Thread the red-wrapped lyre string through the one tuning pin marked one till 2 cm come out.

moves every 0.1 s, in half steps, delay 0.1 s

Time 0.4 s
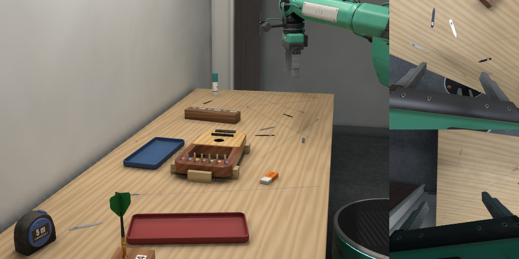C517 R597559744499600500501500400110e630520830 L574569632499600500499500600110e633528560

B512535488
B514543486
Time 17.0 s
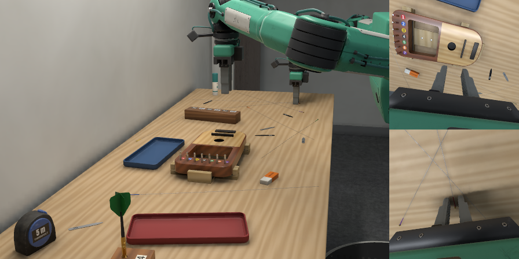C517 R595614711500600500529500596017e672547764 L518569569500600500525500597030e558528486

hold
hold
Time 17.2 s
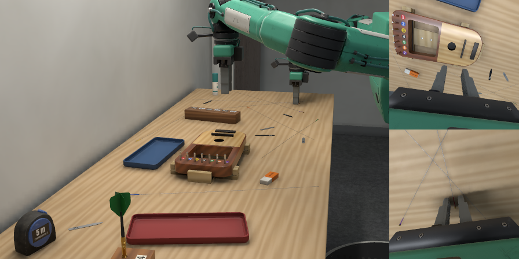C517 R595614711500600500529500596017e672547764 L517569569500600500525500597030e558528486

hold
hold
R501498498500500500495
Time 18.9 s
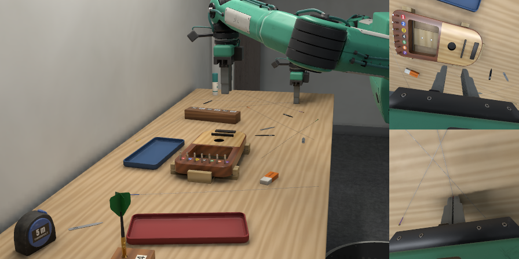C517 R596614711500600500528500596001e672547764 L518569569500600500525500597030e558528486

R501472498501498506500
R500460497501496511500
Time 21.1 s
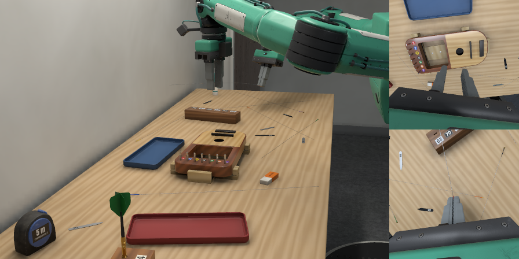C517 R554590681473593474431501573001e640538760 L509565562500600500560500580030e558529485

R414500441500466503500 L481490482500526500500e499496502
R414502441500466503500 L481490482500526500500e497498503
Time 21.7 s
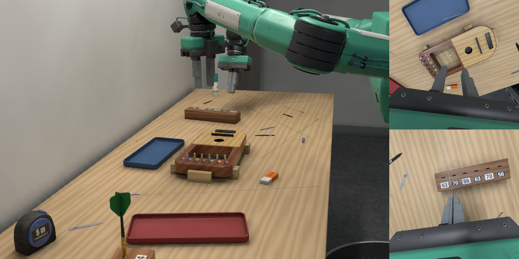C517 R527591663484593466410501544001e607538744 L502563557501600499579500561030e558528485

R413506442499470502500 L481492482497526500500e491502511
R413506442499472502500 L481494482496526499500e491502511
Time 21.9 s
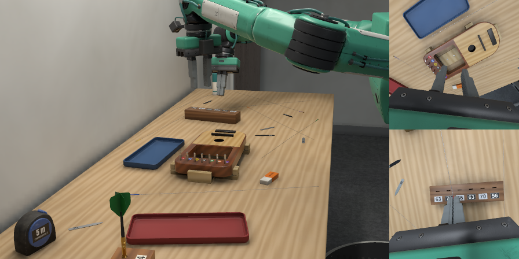C517 R515592655489592463405501531001e597539736 L499562554502600498586500551030e558528486

R417514443497472503500 L479496481496526499500e490502512
R423524448497474503500 L478498482496526499500e494498511
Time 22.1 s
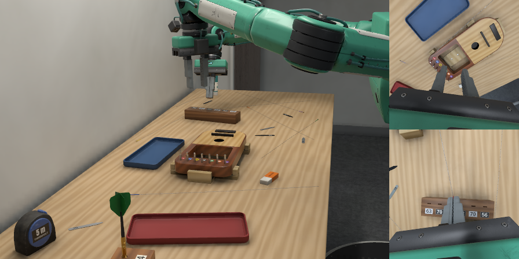C517 R506593649493592462402501520001e588541727 L497562552502600496591500542030e557528487

R439536458495480503500 L481500482496526499500
R457548470493488502500 L481500482496524499500
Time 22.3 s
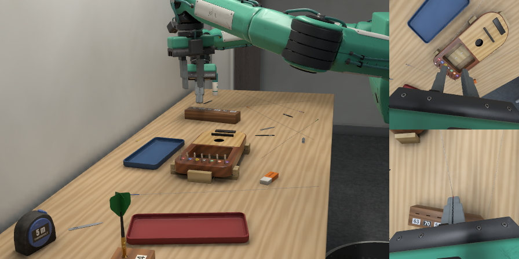C517 R497596643496592460401501510001e581544717 L494562550502600495594500533030e556528487

R480554486493494502500 L481502485496526499500
R494552498493498502500 L481508485496526499500
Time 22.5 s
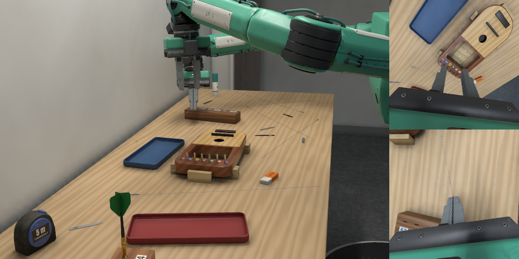C517 R493601640498590457400501506001e577548710 L492562548502600493597500524030e556528488

R502542501493500502500 L483516486496526499500
R503532503493502502500 L484524487496524502500
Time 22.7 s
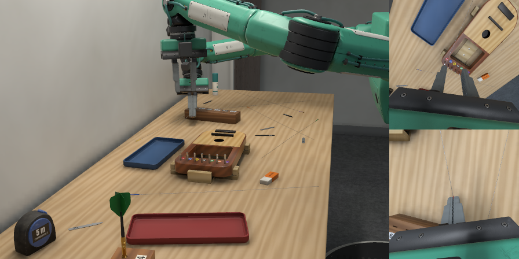C517 R493606640498590456400500506001e577552709 L490563547502600492599500517030e556528489

R504516501 L492536491497522500500
L498546496497520500500
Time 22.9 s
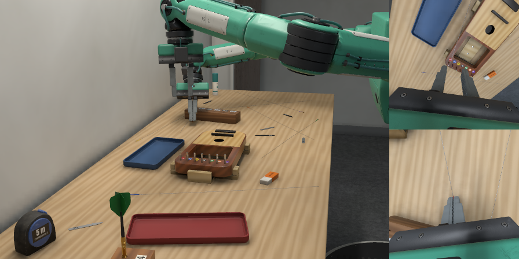C517 R493610640497588453400500506001e578555710 L488567545501599490600500505030e555529489

L500548500499516502500
L502538501502512501500
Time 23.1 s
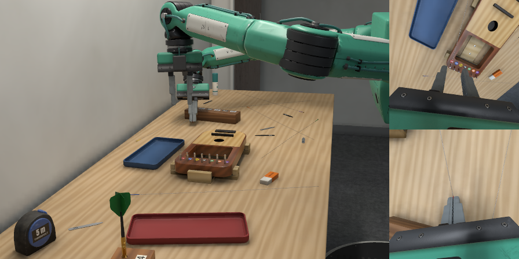C517 R493610640497588453400500506001e578556710 L488571545500599489600500500030e555532488

L503520500
R502498501 L504504501500502500500
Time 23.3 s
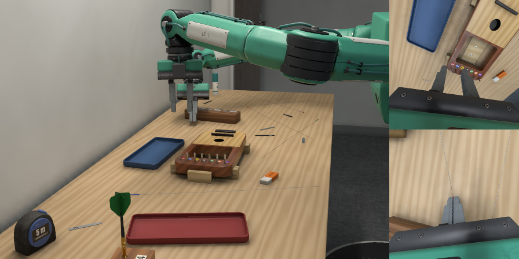C517 R493610640497588453400500506001e578556710 L487577544499599489600500494030e555534487

hold
hold
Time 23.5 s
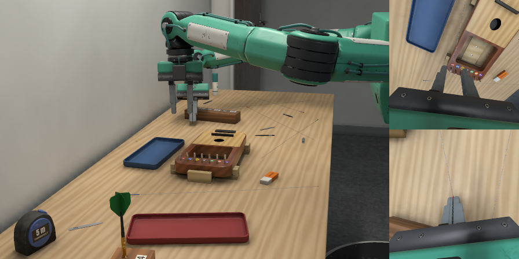C517 R493610640497588453400500506001e578556710 L488577544499599489600500494030e555534487

hold
hold
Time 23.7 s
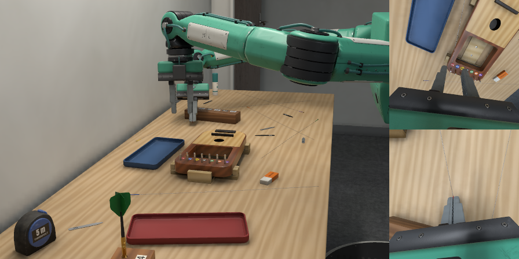C517 R493610640497588453400500506001e578556710 L488577544500599489600500494030e555534487

R503498503 L503496503
L503494503
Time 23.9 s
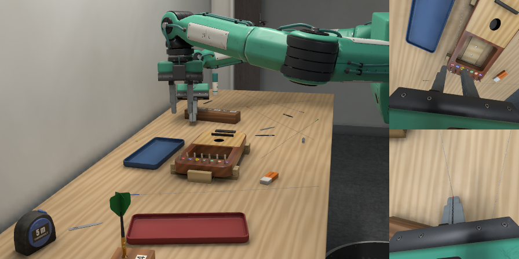C517 R493610640497588453400500506001e578556710 L488577544500599489600500494030e555534487

hold
R503498503
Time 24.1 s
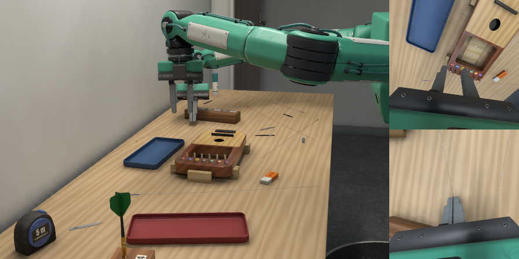C517 R493610640497588453400500506001e578556710 L488577545500599489600500494030e555534487

hold
hold
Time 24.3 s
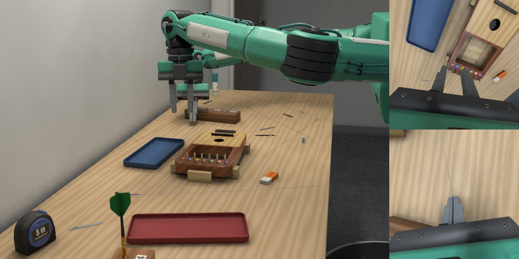C517 R493610640497588453400500506001e578556710 L488577545500599489600500494030e555534487

hold
hold
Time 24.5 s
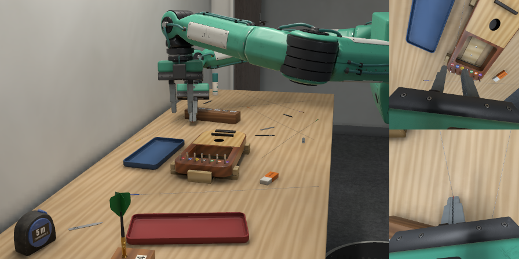C517 R493610640497588453400500506001e578556710 L488577545500599489600500494030e555534487

L502508507497500500494
L501520511493500502500e490498515
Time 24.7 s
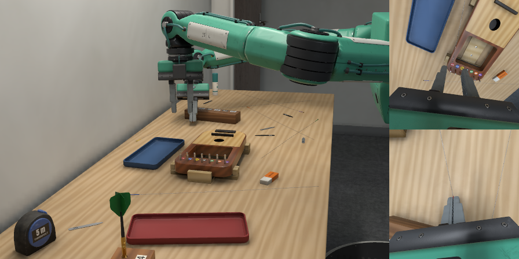C517 R493610640497588453400500506001e578556710 L488577545500599489600500494030e555534487

L499528514492502501500
L500528513493502499500
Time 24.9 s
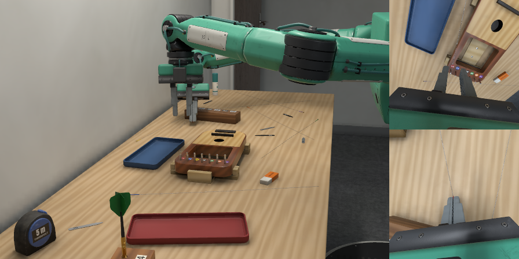C517 R493611640497588453400500506001e578556710 L487580546499599486600500494024e555534488

L500530510494500501500
L502532504
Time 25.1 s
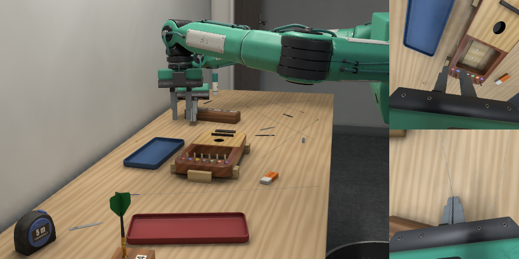C517 R493611640497588453400500506001e578556710 L487583547499599484600500493024e554535490

L503528503
L502520501
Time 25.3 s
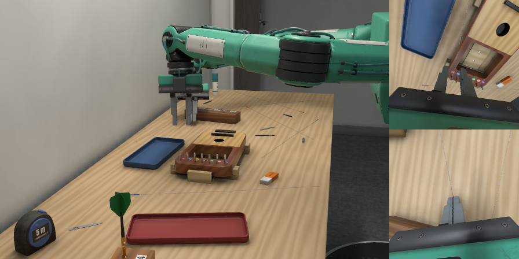C517 R493610640497588453400500506001e578556710 L487587548499599483600500493024e553536490

L502510501
hold
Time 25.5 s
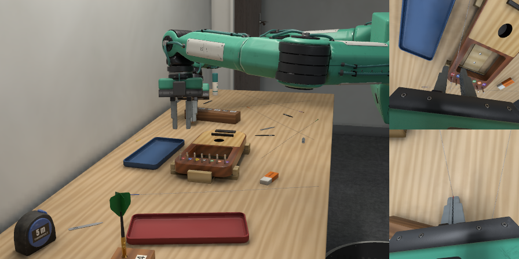C517 R493610640497588453400500506001e578556710 L487589548499599483600500493024e553537490

hold
L503496500500500500476
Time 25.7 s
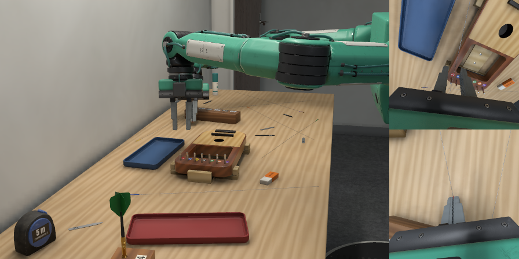C517 R493610640497588453400500506001e578556711 L487589548499599483600500493024e553538490

hold
hold
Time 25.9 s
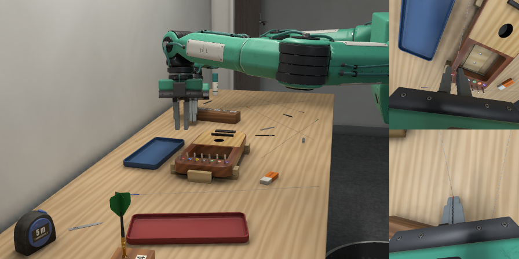C517 R493610640497588453400500506001e578556711 L487589547499599483600500493002e553538490

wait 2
L503498503
hold
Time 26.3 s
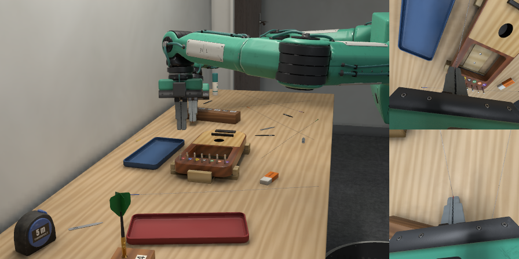C517 R493610640497588453400500506001e578556711 L487589547499599483600500493001e553538490

hold
hold
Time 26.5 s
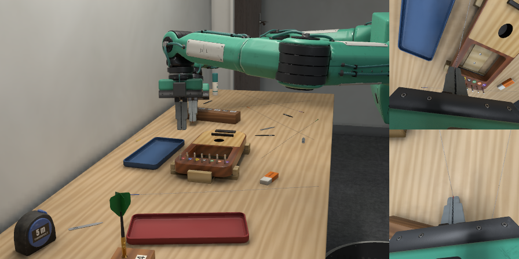C517 R493610640497588453400500506001e578556710 L487589548499599483600500494001e553538490

R502498501500500500515
hold
